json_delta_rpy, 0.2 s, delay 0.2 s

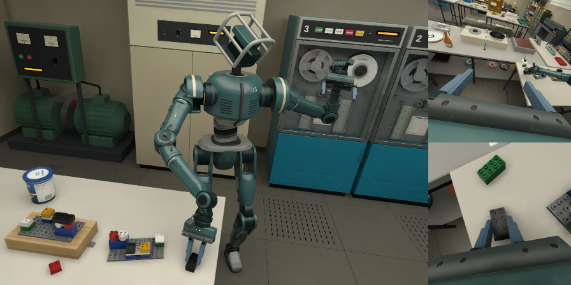R 652 -269 21, 47 -26 -85, -48 -88 0, 30. L 330 356 513, 80 -42 -43, -45 -89 3, 110. Base. Camera 1333 -388 818, -87 20 -44, 19 98 7

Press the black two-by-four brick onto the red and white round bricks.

{"right": {"position": {"x": -3.3, "y": -8.2, "z": 25.4}, "rotation": {"roll": 0.0, "pitch": 0.0, "yaw": -2.4}, "grip": 0.01}}
